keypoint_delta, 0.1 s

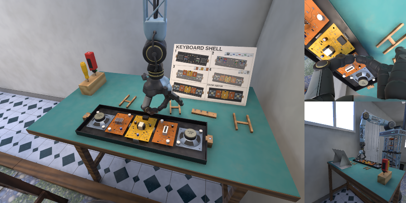R 6 447 527, 1 100 -1, 83 -1 55, 2, tips 0 -14 158, 30 116 164, 0 11 160, -30 116 164. Base. Camera 523, -2 60 80, 100 4 0

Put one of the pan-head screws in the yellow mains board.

R487525497501501503494501498t500501499i500500500m500499499r500501499 B500500500
